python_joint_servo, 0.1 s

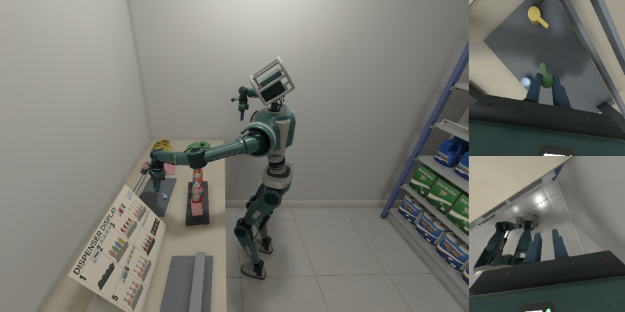R joints 128 80 -111 126 -75 99 35, 332 -333 281, 0 0 -100, 18 -98 0, 22. L joints 80 48 -96 63 -102 75 82, 560 431 70, 4 19 -98, 90 -44 -5, 22. Torso joints 441. Base. Camera -207 1205 883, 31 -81 -50, -93 -38 4
right.servo_j([2.235, 1.396, -1.943, 2.192, -1.315, 1.731, 0.617])
right.gripper.move(0.022)
left.servo_j([1.390, 0.841, -1.681, 1.098, -1.773, 1.315, 1.433])
left.gripper.move(0.022)
torso.move(0.441)
base.move(0.000, 0.000, 0.000)

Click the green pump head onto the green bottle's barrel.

right.servo_j([2.236, 1.395, -1.942, 2.192, -1.314, 1.732, 0.618])
left.servo_j([1.478, 0.880, -1.718, 1.170, -1.722, 1.387, 1.107])
left.gripper.move(0.014)
